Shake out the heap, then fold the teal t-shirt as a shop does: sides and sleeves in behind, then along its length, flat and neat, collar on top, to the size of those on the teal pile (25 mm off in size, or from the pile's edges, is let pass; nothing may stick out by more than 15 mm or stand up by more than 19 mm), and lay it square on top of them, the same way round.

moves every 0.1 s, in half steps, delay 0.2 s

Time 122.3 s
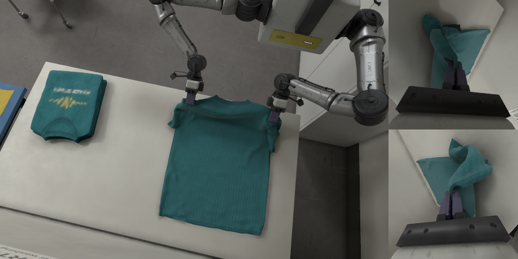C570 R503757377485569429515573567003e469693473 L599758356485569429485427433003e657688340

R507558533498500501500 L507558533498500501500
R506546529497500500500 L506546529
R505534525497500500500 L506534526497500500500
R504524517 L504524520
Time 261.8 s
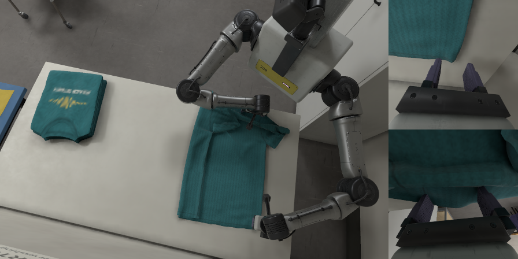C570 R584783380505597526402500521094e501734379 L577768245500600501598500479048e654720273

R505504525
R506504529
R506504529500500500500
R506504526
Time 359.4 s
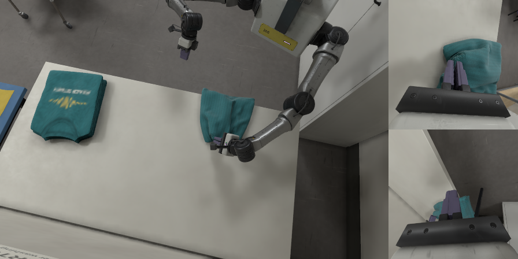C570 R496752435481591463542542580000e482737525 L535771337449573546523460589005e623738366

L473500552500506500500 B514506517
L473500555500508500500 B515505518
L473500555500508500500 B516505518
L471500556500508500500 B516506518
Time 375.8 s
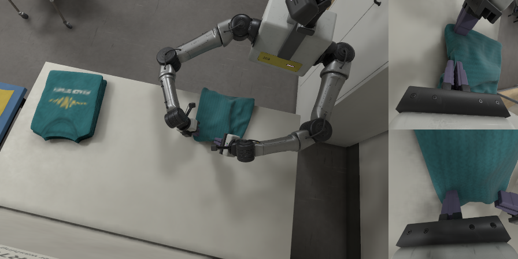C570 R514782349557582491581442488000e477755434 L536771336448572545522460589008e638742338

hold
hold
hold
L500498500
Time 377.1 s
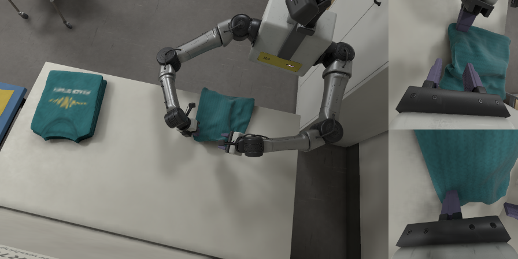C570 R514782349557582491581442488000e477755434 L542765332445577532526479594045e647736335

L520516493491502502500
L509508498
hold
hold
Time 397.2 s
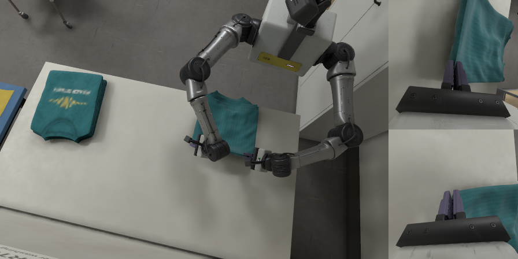C570 R508768331450577539520466592006e508712389 L567766316445575538520467592005e667739331

R495486475496500501500 L496488480496500501500
R495486475496500501500 L496488480
R495486475496500501500 L496490480496500501500
R495488475496500501500 L496490480
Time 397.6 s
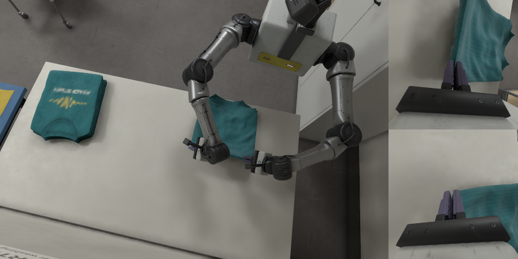C570 R506765326449578537520469593006e511712387 L566763312445575536520470593005e664737331

R496488477496500501500 L496490480496500501500
R495488478496500501500 L496490480
R494490481496500501500 L496492483497500500500
R497494487 L495494488
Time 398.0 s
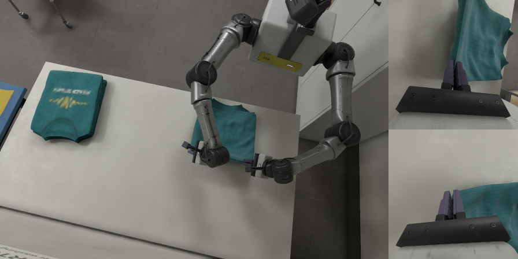C570 R505762321449579534520472594006e514712385 L565761308444576534520473594005e662735332

R498498491498500501500 L498496494
L500498497498500501500
hold
hold
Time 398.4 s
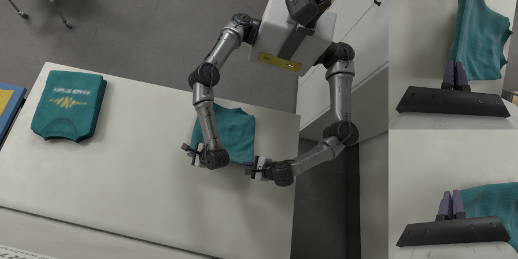C570 R505760318449579533520474594006e517712383 L564760305445576533521474594005e659734332

R500498500
hold
hold
hold
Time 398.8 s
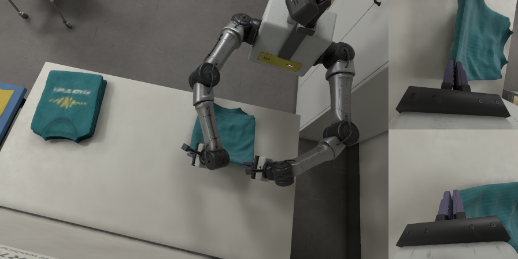C570 R505760318448579533520474595006e517713383 L564760305444576533521475595005e660734332

hold
R500494500 L500494500
R500484500497500500500 L500484500
R498472501e498476507 L500472500497500500500
R498464501497500500500 L500464503496500501500
R500460503496500501500 L501462504
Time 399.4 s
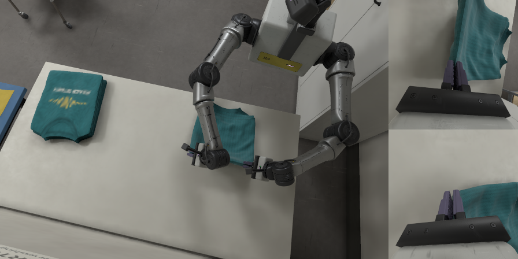C570 R505759318448579532520475595006e517712384 L564758305444576533521475595005e660733332

R501462504496500501500 L501462504496498501500
R500462506496500501500 L500464506496500501500
R501464507496502501500 L501466507494500502500
R501464507491502502500 L501466507491500502500
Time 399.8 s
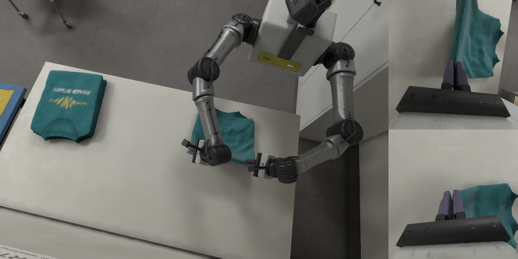C570 R505751319448580529520478595006e516706385 L564750306443577530520478595005e661729332

R501466507488500502500 L501468507488500502500
R501468510487500503500 L502468509488500502500
R500468513487500503500 L502468512487500503500
R502470514487500503500 L500470513487500503500
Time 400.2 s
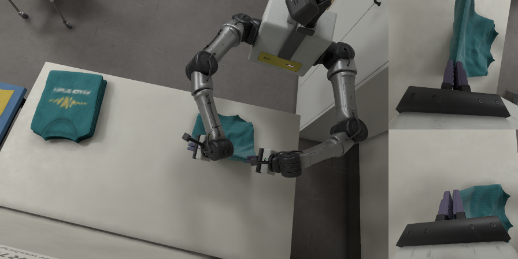C570 R505743320447581525521484596006e513701389 L565743307442578525521484597005e663725331

R503470513487500503500e484474524 L502472514487500503500
R503474513488500502500e487474524 L502474514488500502500
R502478512490500501500 L502478512490500501500
R501486510493500501500 L499484508493500501500
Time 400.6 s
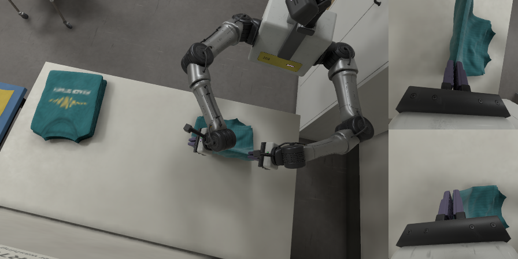C570 R505737323445582517521494598006e509696394 L565737310441578518521494598005e666721331

R500490506 L500490506496500501500
R500494503497500500500
R500498500
hold
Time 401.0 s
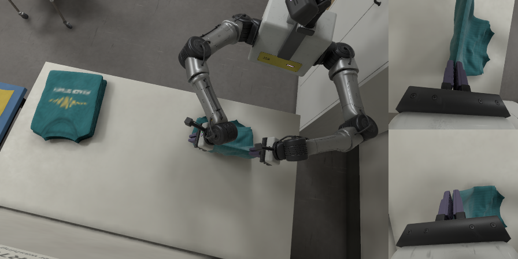C570 R506734325444582512521499598006e507693397 L565733312440579513521499598005e667718332

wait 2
R500496500 L500496500
R500488500e502488499 L500488500e503484500
R500476500e502474499 L500476500e503472500
R502466499e502464499 L500466497e503464500
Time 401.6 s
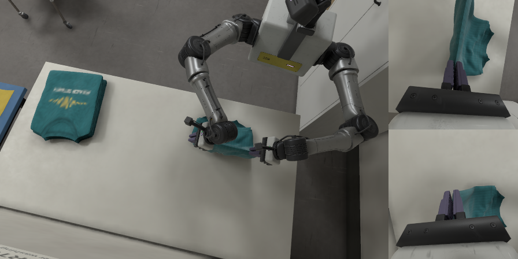C570 R506733325444582512521500598006e506693398 L565733312440579513521499598005e667718332

R502456499e502460499 L500456497e500460500
R500448500e503456500 L500448500e498454501
R499454498e502460499 L500454500e500458500
R499462498e499462498 L500460500e500460500
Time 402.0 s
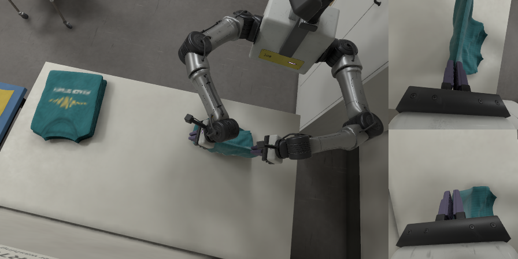C570 R506726325444582512521500598006e507686398 L565726312440579513521499598005e667711332

R500460500e500458500 L500458500e502458499
R500454500e500456500 L500454500e500456500
R500458500e500458500 L500458500e502458499
R500460500e500458500 L500460500e500458500
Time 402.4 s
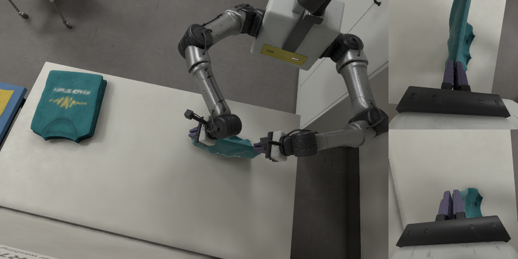C570 R506717325444582512521500598006e507677398 L565716312440579513521499598005e667702332

R498458501e500458500 L500458500e500458500
R500458500e500458500 L500458500e500460500
R500458500e500458500 L500458500e500458500
R500458500e502460499 L500458500e500458500
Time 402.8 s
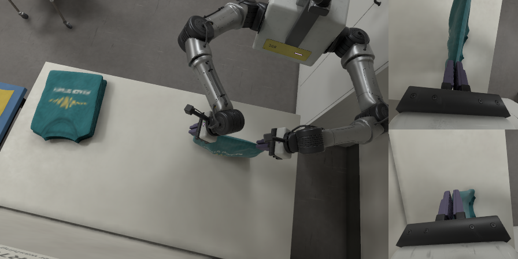C570 R506708325444582512521500598006e507668398 L565707312440579513521499598005e667693332

R500462500e500462500 L500462500e500462500
R500462500e500462500 L500464500e500462500
R500462500e500462500 L500462500e502462499
R500462500e500462500 L500460500e500462500
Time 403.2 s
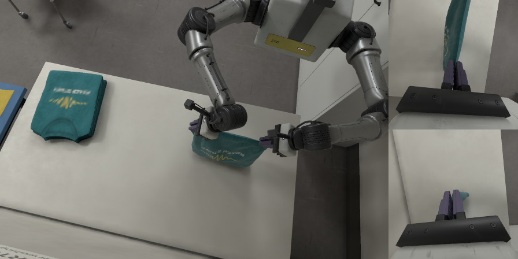C570 R506699325444582512521500598006e507659398 L565699312440579513521500598005e667684332

R500464500e499462498 L500462500e500464500
R500460500e499460498 L500462500e502460499
R500462500e499460498 L499464498e502460499
R500472500e499464498 L500472497e503464500
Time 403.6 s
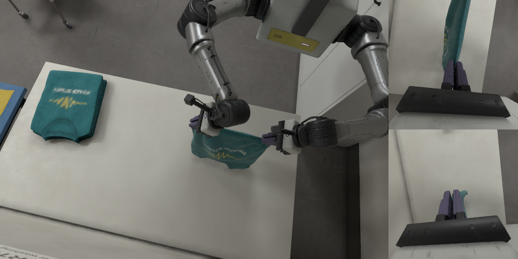C570 R506692325444582512521500598006e507651398 L565692312440579513521500598005e667676332

R500484500e499478498 L500484500
hold
hold
hold
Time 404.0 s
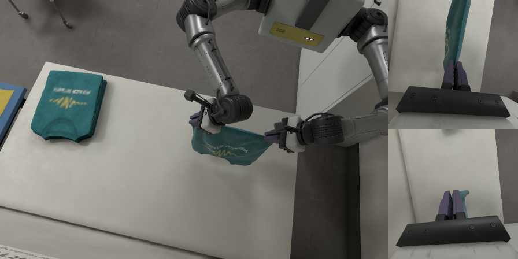C570 R506685325444582512521500598006e506644398 L565685312440579513521500598005e668669332

hold
hold
hold
hold
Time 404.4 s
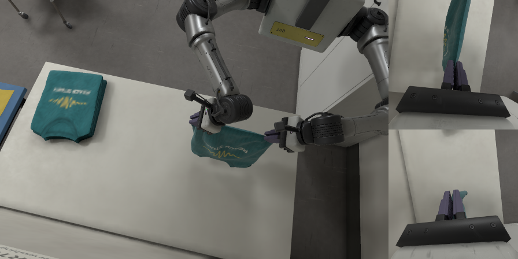C570 R506685325444582512521500598006e506644398 L565685312440579513521499598005e668669332

hold
hold
hold
hold
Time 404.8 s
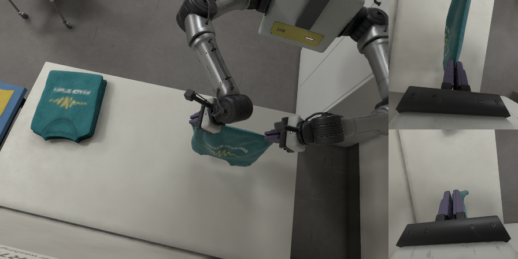C570 R506685325444582512521500598006e506644398 L565685312440579513521499598005e668669332

B502500496
B507501486
L499498498 B514502472
B522503457
B528505446
B532507437
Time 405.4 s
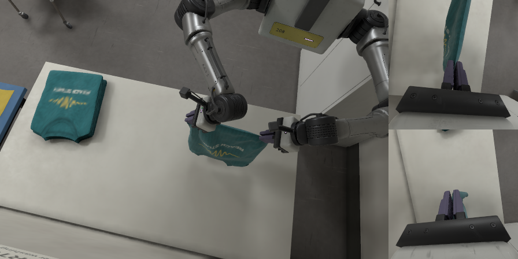C570 R500685328445582514525500597006e503644400 L559685312441579516525499597005e662669327

B536508430
B537511426
B537514425
B535515426
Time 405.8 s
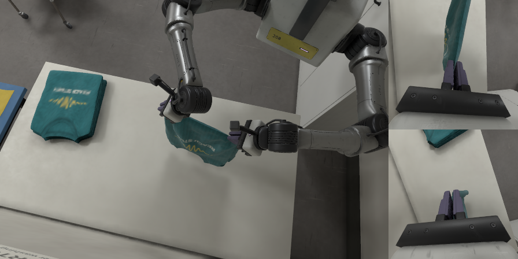C570 R477685338448582524542500591006e493644408 L532685312445579526542499591005e636669308

B532515432
B527515440
B521513450
B515510462
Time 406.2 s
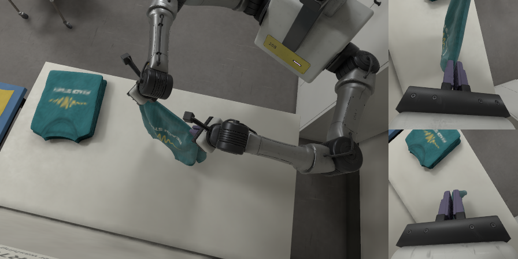C570 R455685355455582534560500580006e486644420 L503685317451579537561499580005e604669291

B510507476
hold
hold
hold
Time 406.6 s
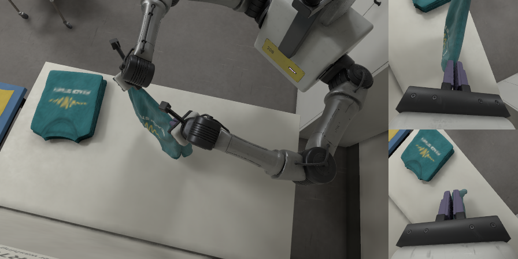C570 R446685366459582539569500572006e485644427 L490685323456579543570500572005e587669285

hold
hold
hold
R500500500
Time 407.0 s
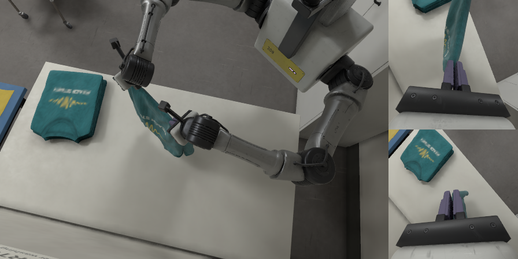C570 R446685366459582539570500572006e485644427 L490685323456579543570500572005e587669285

hold
hold
hold
hold
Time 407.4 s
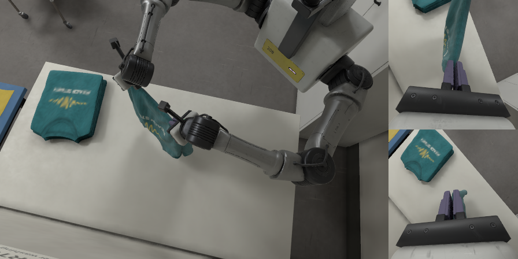C570 R446685366459582539570500572006e485644427 L490685323456579543570500572005e587669285

hold
hold
hold
hold
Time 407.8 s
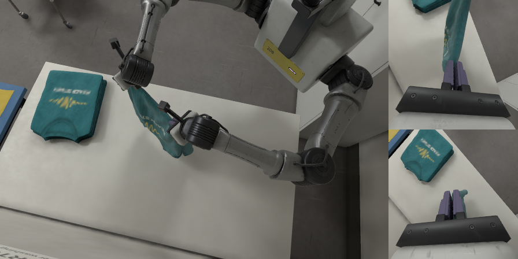C570 R446685366459582539570500572006e485644427 L490685323456579543570500572005e587669285

hold
hold
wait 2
R493498495498498501500 L496500498498498501500
R485496492498496504500 L490500498498496504500
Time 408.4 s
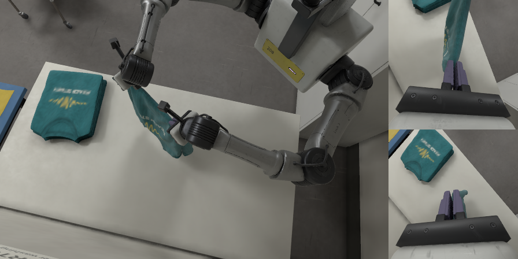C570 R446685366459582539570500572006e485644427 L490685323456579543570500572005e587669285

R473494484495494507500 L483500499495494507500
R463492479492490509500 L477500498492492509500
R459490477492488512500 L475500498491490511500
R459490480492488512500 L475500498492488512500
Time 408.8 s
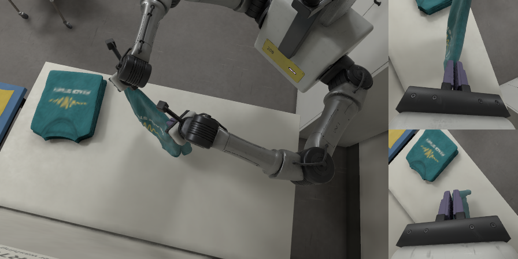C570 R442684363455582536567504574006e485644426 L487685323452578539567504574005e586669285

R459492480492490512500 L476500497492488512500
R461492478492490512500 L476502497491488511500
R461492478491488511500 L475502498491490511500
R462492480491488511500 L475502498492490512500
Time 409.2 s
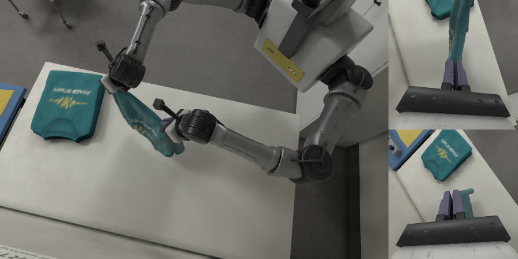C570 R433682359446579527560514579005e486646424 L482685322443576530560514579005e585667286

R462494480492488512500e503500495 L475502498492488512500
R463494479492488512500 L476502500492488512500
R463494481492490512500 L475502498491490511500
R464494483491490511500 L473502499491490511500
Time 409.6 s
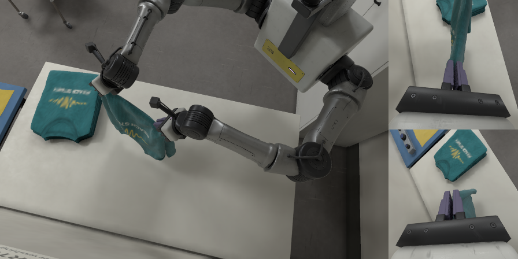C570 R425681354437576517551523583005e486647422 L476686322434573520551523582005e584667288

R464496483491488511500 L474502501492488512500
R464496483492488512500 L476502502492488512500
R466496485492488512500 L474504501491488511500
R466496485489488512500 L474504501491488511500
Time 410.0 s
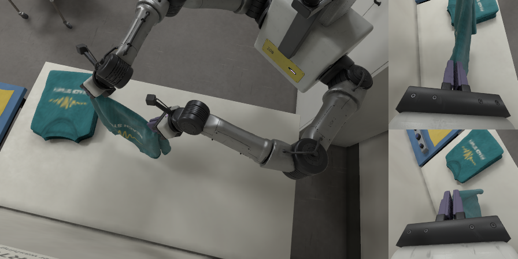C570 R417680350431572508542532585005e485649421 L471686322427568510542533585005e581666290

R466498485488490510500 L474504501491490511500
R467498486489490509500 L476504502489490509500
R469498485491488511500 L476506502489488509500
R469498485491488511500 L474508504489488509500
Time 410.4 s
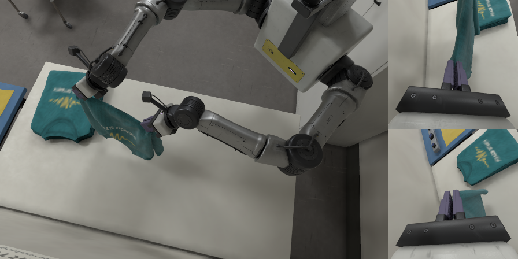C570 R410679347425566497533541585005e485652420 L465687322422563500533541585005e578665293

R470498486489490509500 L473508502489490509500
R470496486488490510500 L474508504489490509500
R470498486488488510500 L474508504489490509500e480500523
R468500488489488509500 L474510504488490510500e478500524
